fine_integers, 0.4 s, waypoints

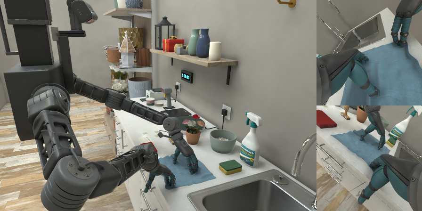R 413 -277 931, -11 5 -99, 97 22 -10, 96, tips 16 -12 123, 21 106 124, 4 108 125, -13 107 122. L 585 -180 923, -3 -4 -100, -38 92 -2, 96, tips 16 9 123, 21 -106 124, 4 -107 125, -13 -107 122. Base. Camera 134 -1006 1571, 34 88 -33, 93 -36 0
41269,-27715,93116,-18886,-23602,495,9600,1561,-1231,12272,2100,10557,12422,416,10794,12472,-1263,10711,12153,58549,-17990,92337,6059,-30411,468,9600,1601,868,12279,2128,-10613,12407,399,-10651,12513,-1286,-10717,12191,0,0,0

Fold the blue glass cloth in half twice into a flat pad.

39814,-27668,92999,-18862,-23567,633,9600,1556,-1223,12274,2096,10559,12421,417,10511,12569,-1260,10727,12149,58407,-17835,92002,6034,-30392,118,9600,1632,830,12290,2123,-10624,12407,401,-10499,12529,-1280,-10712,12195,0,56,1
